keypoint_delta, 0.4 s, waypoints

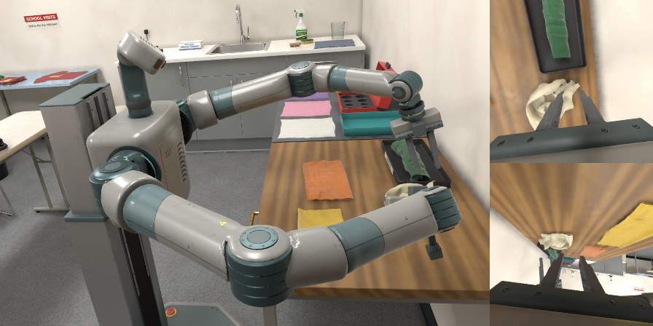R 336 538 842, 12 50 86, -99 0 14, 39. L 495 563 1089, 31 95 -4, 94 -31 -13, 43. Base. Camera 1497, -4 42 91, 100 9 0

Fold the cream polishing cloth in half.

R500500500500500500500500500 L526555497478513503475501503 B500500500
